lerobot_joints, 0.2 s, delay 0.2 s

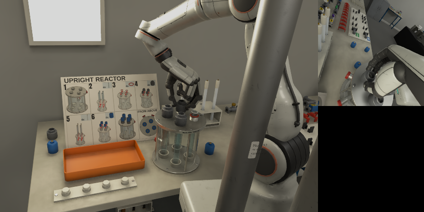R joints -30 15 101 -62 112 106, 495 124 228, 1 -1 -100, -29 -96 0, 32, tips 20 40 176, 34 94 177, 8 93 177, -13 57 85, -30 57 77. Torso joints 494. Base. Camera -405 374 642, 89 -16 -42, -15 -99 7
{"j1.pos": -29.9, "j2.pos": 15.3, "j3.pos": 100.8, "j4.pos": -61.8, "j5.pos": 112.3, "j6.pos": 105.5, "grip.pos": 24, "thumb_x.pos": 20.3, "thumb_y.pos": 40.0, "thumb_z.pos": 175.7, "index_x.pos": 33.8, "index_y.pos": 94.0, "index_z.pos": 177.4, "middle_x.pos": 8.0, "middle_y.pos": 92.7, "middle_z.pos": 177.1, "ring_x.pos": -13.5, "ring_y.pos": 57.2, "ring_z.pos": 85.0, "little_x.pos": -30.1, "little_y.pos": 57.3, "little_z.pos": 76.5, "t1.pos": 493.9, "forward.pos": 0.0, "left.pos": 0.0, "turn_left.pos": 0.0}

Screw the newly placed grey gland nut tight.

{"j1.pos": -19.5, "j2.pos": 25.1, "j3.pos": 87.0, "j4.pos": -50.7, "j5.pos": 131.9, "j6.pos": 128.5, "grip.pos": 13, "thumb_x.pos": 24.2, "thumb_y.pos": 67.8, "thumb_z.pos": 166.7, "index_x.pos": 31.8, "index_y.pos": 81.0, "index_z.pos": 173.8, "middle_x.pos": 7.8, "middle_y.pos": 79.1, "middle_z.pos": 172.1, "ring_x.pos": -14.5, "ring_y.pos": 58.4, "ring_z.pos": 80.4, "little_x.pos": -30.2, "little_y.pos": 58.5, "little_z.pos": 73.0, "t1.pos": 493.9, "forward.pos": 0.0, "left.pos": 0.0, "turn_left.pos": 0.0}
